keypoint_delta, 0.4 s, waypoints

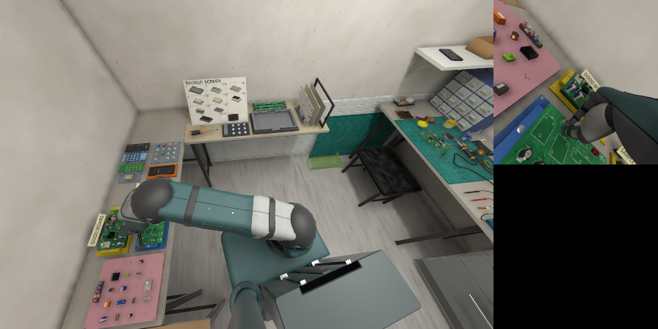R -520 846 156, -1 99 13, -100 0 -7, 0, tips 16 37 124, 17 55 126, 7 44 68. Base. Camera 1684, 0 84 54, 100 0 0

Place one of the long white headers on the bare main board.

R499501496t500505498i500496498m500500500 B500500500
